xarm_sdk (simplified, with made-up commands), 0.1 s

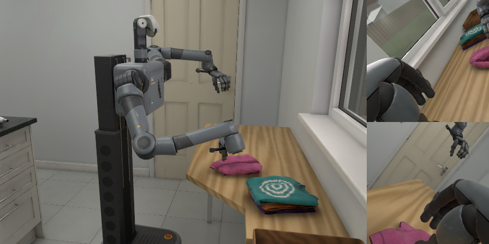R 481 -97 94, -12 48 -87, -22 84 50, 28, tips 17 25 124, 26 69 124, 6 69 124, -15 70 121. L 391 452 308, 25 -23 -94, -69 64 -34, 35, tips 16 -21 124, 26 -73 125, 6 -73 125, -15 -73 121. Base. Camera 626 -1461 614, -23 94 -26, 97 24 0
right.set_servo_cartesian([480.6, -97.0, 93.7, 150.2, 0.3, -165.4])
right.set_gripper_position(244)
right.move_thumb(16.8, 24.7, 123.6)
right.move_index(25.5, 68.8, 124.4)
right.move_middle(5.6, 68.8, 124.5)
right.move_ring(-14.6, 69.8, 121.2)
left.set_servo_cartesian([391.4, 452.3, 307.5, -160.1, 0.1, -132.7])
left.set_gripper_position(313)
left.move_thumb(16.4, -21.1, 123.6)
left.move_index(25.9, -73.1, 124.7)
left.move_middle(5.6, -72.7, 124.5)
left.move_ring(-14.9, -73.3, 120.9)
base.move(0.0, 0.0, 0.0)

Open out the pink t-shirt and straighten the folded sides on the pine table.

right.set_servo_cartesian([483.8, -94.5, 89.9, 149.2, 0.5, -161.6])
right.set_gripper_position(243)
right.move_thumb(16.7, 24.1, 123.6)
right.move_index(25.7, 69.3, 124.4)
right.move_middle(5.6, 69.2, 124.5)
right.move_ring(-14.8, 70.2, 121.3)
left.set_servo_cartesian([391.4, 452.2, 307.5, -160.0, 0.1, -132.7])
left.set_gripper_position(312)
left.move_thumb(16.5, -21.2, 123.7)
left.move_index(25.7, -72.6, 124.7)
left.move_middle(5.6, -72.2, 124.5)
left.move_ring(-14.8, -73.2, 120.9)
